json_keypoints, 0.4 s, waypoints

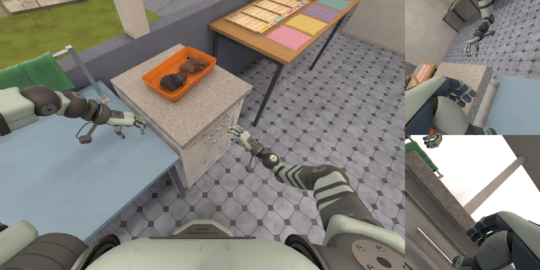R 549 -135 806, 59 61 -53, 38 37 85, 36, tips 13 15 105, 17 64 105, 4 64 105, -10 64 102. L 459 254 962, 0 0 -100, -35 94 0, 56, tips 12 -5 104, 18 -74 105, 3 -73 105, -11 -74 102. Base. Head 0 57. Camera 124 1 1478, 54 0 -84, 0 -100 0
{"right": {"points": [478.0, -208.1, 869.4, 538.5, -145.4, 782.4, 559.7, -124.8, 829.7], "thumb": [12.7, 15.3, 104.6], "index": [17.5, 63.7, 105.3], "middle": [3.5, 63.5, 105.2], "ring": [-10.5, 64.3, 102.3]}, "left": {"points": [458.9, 253.6, 1082.3, 445.7, 289.1, 962.3, 472.6, 218.2, 962.3], "thumb": [12.4, -5.2, 104.4], "index": [17.7, -73.7, 104.8], "middle": [3.4, -73.4, 104.9], "ring": [-10.8, -73.7, 101.9]}, "base": [0.0, 0.0, 0.000], "head": [0.000, 1.000]}

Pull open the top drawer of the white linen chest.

{"right": {"points": [541.7, -150.9, 821.9, 602.2, -88.6, 734.6, 623.4, -67.9, 781.7], "thumb": [12.9, 15.3, 104.7], "index": [17.5, 63.9, 105.3], "middle": [3.5, 63.4, 105.2], "ring": [-10.5, 64.5, 102.3]}, "left": {"points": [458.8, 254.3, 1082.2, 445.7, 289.8, 962.1, 472.6, 218.8, 962.2], "thumb": [12.4, -5.4, 104.4], "index": [17.7, -73.9, 104.8], "middle": [3.4, -73.6, 105.0], "ring": [-10.7, -73.9, 101.9]}, "base": [0.0, 0.1, 0.000]}
